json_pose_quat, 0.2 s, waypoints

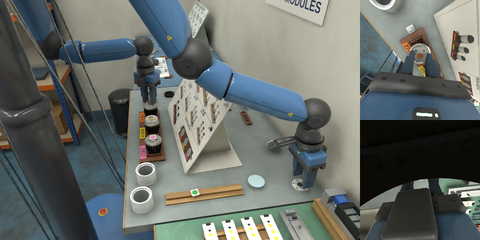R 279 -678 41, 8 -9 -99, -70 -72 1, 40. L 322 -54 89, 0 0 -100, 10 -100 0, 30. Base. Camera -342 -717 605, 66 51 -56, 59 -81 -4
{"right": {"position": [0.279, -0.678, 0.041], "rotation": [0.025, 0.925, -0.375, 0.053], "gripper": 0.040}, "left": {"position": [0.322, -0.054, 0.089], "rotation": [0.000, -0.999, -0.050, 0.001], "gripper": 0.030}, "base": [0.000, 0.000, 0.000]}

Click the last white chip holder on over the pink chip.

{"right": {"position": [0.279, -0.677, 0.027], "rotation": [0.024, 0.925, -0.375, 0.057]}, "left": {"position": [0.323, -0.054, 0.084], "rotation": [0.000, -0.999, -0.053, 0.001], "gripper": 0.039}}
